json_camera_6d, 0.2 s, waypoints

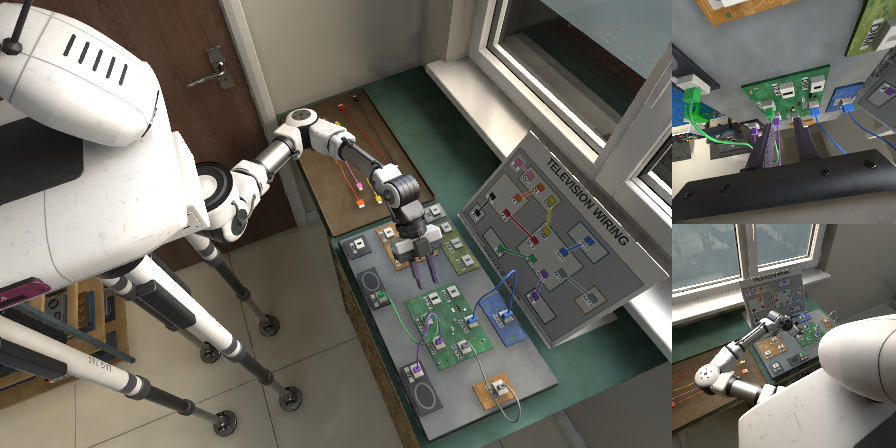R 215 133 951, 32 92 22, 93 -35 11, 27. Base. Camera 1006, -11 -54 -83
{"arm": {"position": [0.215, 0.133, 0.951], "rotation": [-0.177, -0.172, 0.969, 0.932, -0.347, 0.108], "gripper": 0.027}, "base": [0.000, 0.000, 0.000]}

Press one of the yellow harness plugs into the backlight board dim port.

{"arm": {"position": [0.214, 0.092, 0.963], "rotation": [-0.171, -0.174, 0.970, 0.934, -0.342, 0.104], "gripper": 0.027}, "base": [0.000, 0.000, 0.000]}
